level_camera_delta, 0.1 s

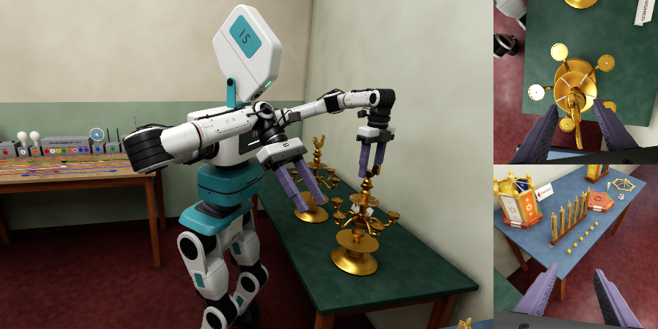R 162 316 609, 48 71 -52, -74 0 -67, 59. L 442 360 933, 0 100 0, 90 0 44, 58. Base. Camera 741, 1 34 94, 100 -2 0

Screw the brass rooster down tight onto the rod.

R500500500 L500500500500500500464 B500500500
